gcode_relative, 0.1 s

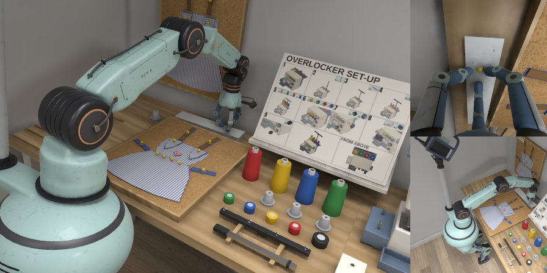R 644 -67 14, 1 1 -100, -90 43 -1, 26, tips 0 -21 147, 18 10 147, -18 10 147. Base. Camera -525 -574 668, 78 40 -49, 50 -86 9

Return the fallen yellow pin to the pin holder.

G91 G1 X0.2 Y-3.3 Z0.0 A0.0 B0.0 C0.0 S25.9
